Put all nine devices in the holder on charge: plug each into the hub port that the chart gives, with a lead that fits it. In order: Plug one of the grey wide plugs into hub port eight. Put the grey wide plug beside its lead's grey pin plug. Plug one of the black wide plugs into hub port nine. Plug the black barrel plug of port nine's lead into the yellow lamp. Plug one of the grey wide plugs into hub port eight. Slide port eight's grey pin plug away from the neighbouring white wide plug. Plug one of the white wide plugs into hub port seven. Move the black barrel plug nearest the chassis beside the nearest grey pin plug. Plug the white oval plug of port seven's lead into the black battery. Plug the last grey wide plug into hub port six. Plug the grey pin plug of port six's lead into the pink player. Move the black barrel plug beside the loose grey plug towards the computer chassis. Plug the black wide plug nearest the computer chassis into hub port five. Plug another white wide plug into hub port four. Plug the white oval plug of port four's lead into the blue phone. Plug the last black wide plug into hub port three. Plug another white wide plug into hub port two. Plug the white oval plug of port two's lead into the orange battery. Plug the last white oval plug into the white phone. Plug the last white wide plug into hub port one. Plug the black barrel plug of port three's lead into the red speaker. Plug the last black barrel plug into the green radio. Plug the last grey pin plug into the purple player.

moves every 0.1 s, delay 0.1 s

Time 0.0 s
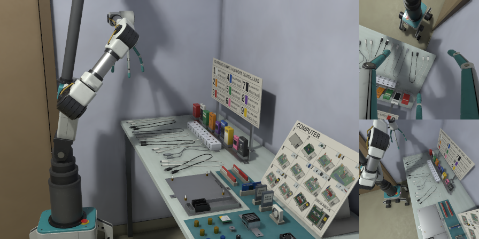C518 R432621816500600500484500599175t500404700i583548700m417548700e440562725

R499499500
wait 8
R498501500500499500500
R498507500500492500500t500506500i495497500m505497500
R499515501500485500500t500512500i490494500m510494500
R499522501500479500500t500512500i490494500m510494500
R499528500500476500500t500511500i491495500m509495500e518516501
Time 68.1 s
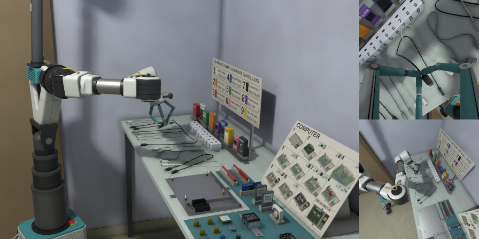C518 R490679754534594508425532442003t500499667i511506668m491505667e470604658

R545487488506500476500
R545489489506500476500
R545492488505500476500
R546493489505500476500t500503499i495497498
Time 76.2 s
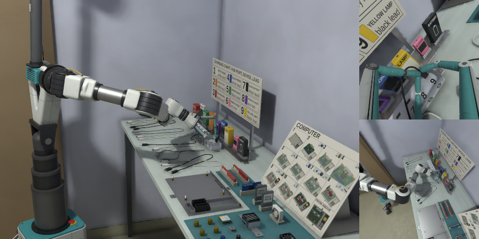C518 R555689741584553491447578467004t500498667i514501668m492501665e471623664

R498500501t500487501i501505499m495507502
Rt500485501i503506499m493508502
R498499501t500488501i503507500m492509503
Ri502507501m491509503
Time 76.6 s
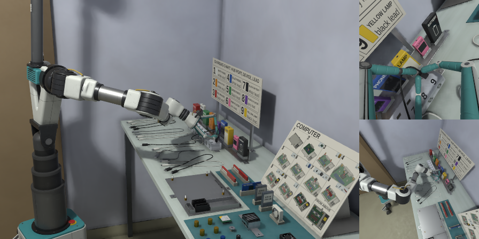C518 R555689741584554491447578468015t500485668i515504666m490503665e471622664

R496499501t500497500i500507501m491509503
R495500501i500506501m492509503
R494500501m493509503
R493499502i500499500m493509503
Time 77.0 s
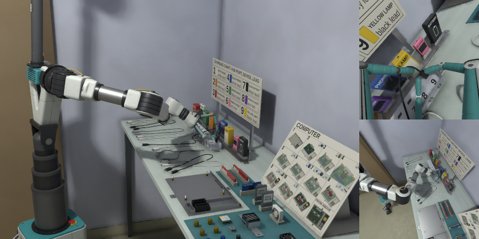C518 R555688741584554491447578468024t500481667i516512667m486506666e471622663

R490497502i499497500m494509504
R488496502e500497499
R486494502t500502499i499498499m501502500
R485492502t500505498i496497498m506497497
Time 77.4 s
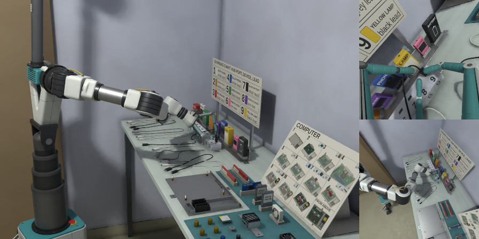C518 R552687741584554491447578468026t500481668i515509667m482511669e471622663

R484490502t500505497i496497497m508494495
R483487502t500499501i501500501m500498500
R484482501i503502502m497501502
R484477501500500500500
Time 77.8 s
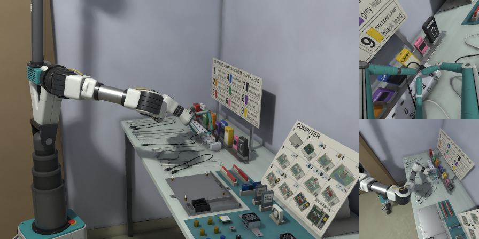C518 R547684742584553491447578467019t500484666i513507666m487507666e471620662

R477471500500500503500
R466468501501500507500
R456472501501499513500
R451480501500499518500
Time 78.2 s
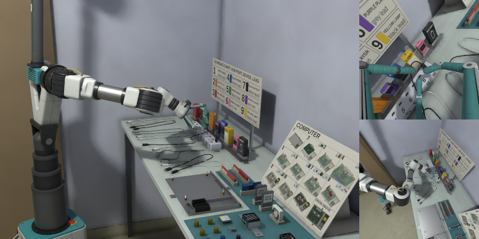C518 R539676742582557492444576468023t500482667i515509667m485509668e470618660

R451488501499498521500
R453495501498497523500e499483494
R455500501499497523500e498486492
R457503500499497524500
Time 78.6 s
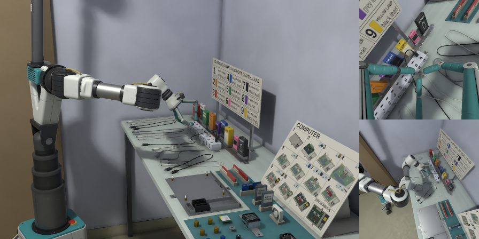C518 R523674743567574494429561466023t500482667i515509667m485509668e470613657

R458506500499496524500
R460507501499496524500
R460508501500495523500
R460510500500495523500
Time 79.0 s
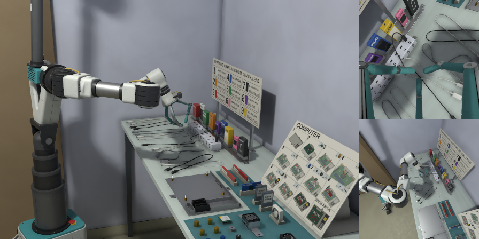C518 R509677743546589495417541462023t500482667i515509667m485509668e469609655

R460512500501495523500
R459514500501495523500
R457518501501495524500
R455521501501495523500
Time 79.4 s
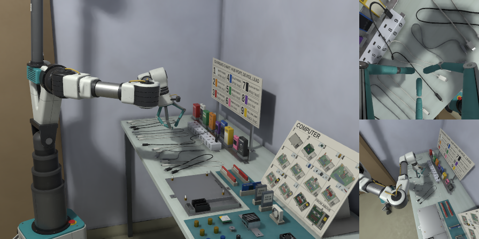C518 R494682743522598498412519457023t500482667i515509667m485509668e469609654

R456525502501495519500
R459528501501495514500
R467526501e499507498
R477522501
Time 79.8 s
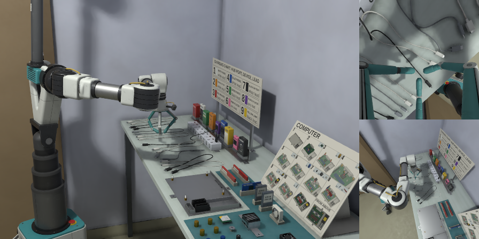C518 R479691744502600500412502452023t500482667i515509667m485509668e468611653

R487514501
hold
hold
hold
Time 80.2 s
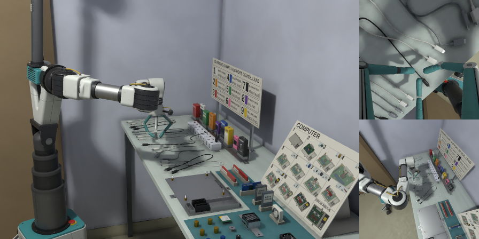C518 R475695744500600500413500451023t500482667i515509667m485509668e468613653

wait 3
R492501503
R486504506500499500500
R478508509
R474511510500498500500
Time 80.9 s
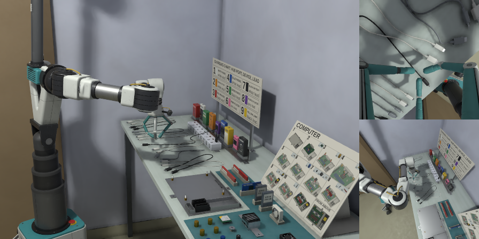C518 R474696745500600500413500451023t500482667i515509667m485509668e469613654

R476516509
R479519508
R487520505500499500500
R492517503
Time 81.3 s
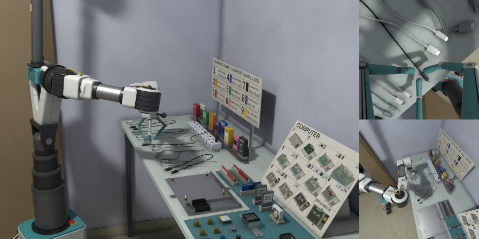C518 R466701748500600500413500450023t500482667i515509667m485509668e470616657

R496513501
R498508501
R499505500
R499503500
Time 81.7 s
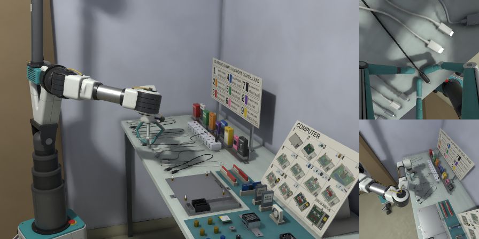C518 R465706748500600500414500449023t500482667i515509667m485509668e470618658

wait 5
R498500500
hold
hold
Rt500505500i496497500m504498500
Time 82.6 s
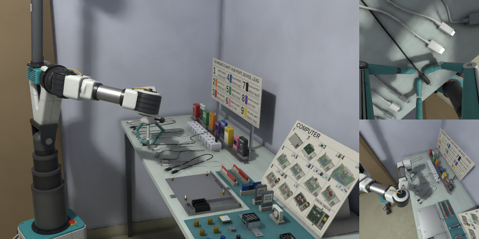C518 R465707748500600500414500449023t500482667i515509667m485509668e470619658

hold
R499500500i496497500m504498500
Rt500504501i496498500m504497500
Rt500504501i496498500m504497500
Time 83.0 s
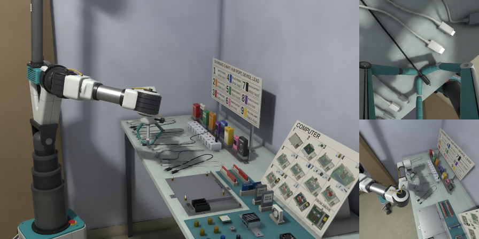C518 R465707748500600500414500449013t500487667i511506667m489507668e470619658

Rt500504501i499500500m501500500
Rt500504501i500501500
Rt500505500
Rt500505500
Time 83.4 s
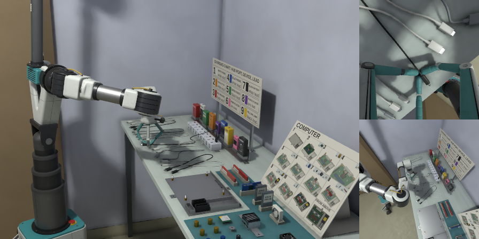C518 R465707749500600500414500449009t500492667i511506668m489506668e470619658

R498500500t500505500
Rt500501500i498498499m502498499
Rt500503498i494496497m506496497
R498499500t500503497i492495496m507496496
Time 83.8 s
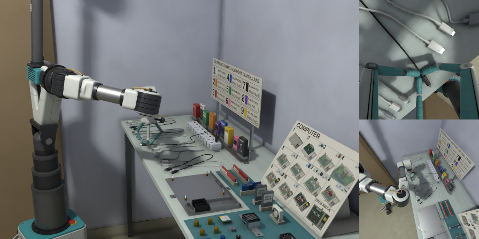C518 R465707748500600500414500449006t500496667i511507668m490505667e470619658

Ri493495496
R499499500t500503498i494496497m503499498
Rt500502499i496496498m502499500
R499500500
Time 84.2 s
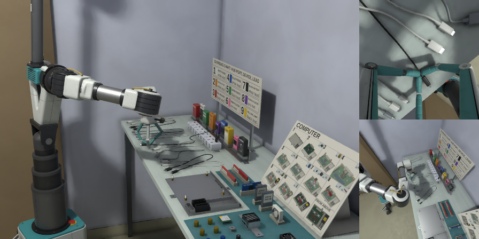C518 R465707748500600500414500449002t500496666i509506667m493503666e470619658

hold
hold
Rt500503498i495496497m503499498
Rt500504498i494496497
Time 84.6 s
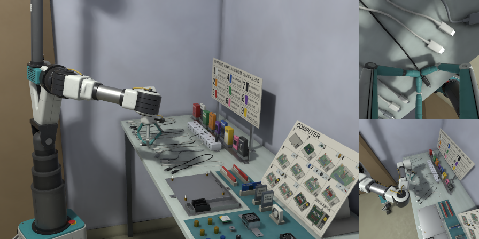C518 R465707748500600500414500449003t500496666i509506667m493503666e470619658

Rm504499498
hold
hold
R499496500
R499492500
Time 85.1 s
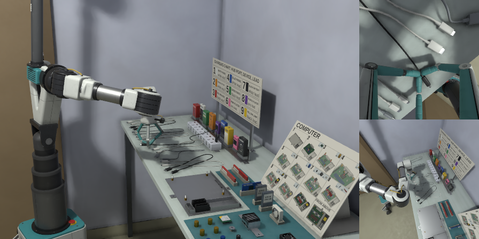C518 R465707748500600500414500449002t500496666i509506667m493503666e470619658

R499486501m503499499
R498481501t500502499i496496498m502499499
R498477500
R499475500
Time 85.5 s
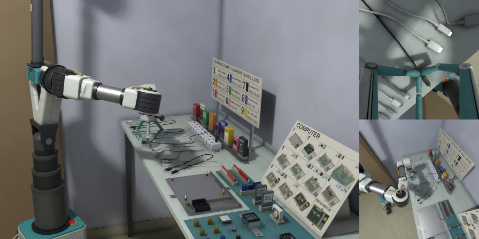C518 R465703749500600500414500449003t500496667i509506667m493503666e470618658

R499480500
hold
hold
hold
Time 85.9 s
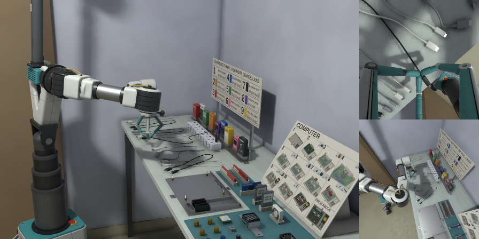C518 R465698748500600500414500449003t500496667i509506667m493503666e470615657

hold
R487497508
R473495515
R459491525
R453484528e509497535
